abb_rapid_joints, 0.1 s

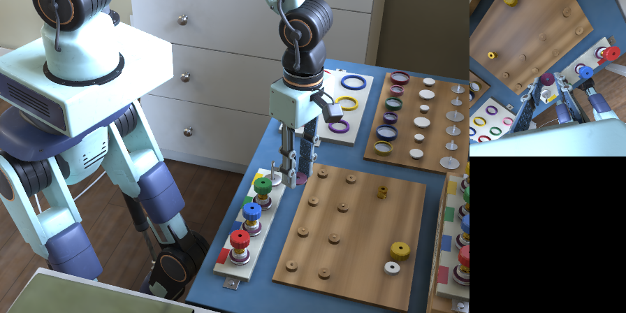R joints -16 28 -2 117 1 34 18, 449 100 103, 2 0 -100, -9 -100 0, 32. Torso joints 373. Base. Camera 949 -699 873, -49 61 -62, 78 63 0
MoveAbsJ [-15.7,27.9,-2.3,117.3,1.3,33.9,18.0], vmax, fine, tool0;
g_MoveTo 31.9;
Set_torso [373.0];
Set_base [0.0,0.0,0.0];

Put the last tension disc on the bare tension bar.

MoveAbsJ [-16.4,24.8,1.2,123.8,-0.9,31.2,11.4], vmax, fine, tool0;
g_MoveTo 20.6;
Set_base [-0.2,-0.1,0.0];
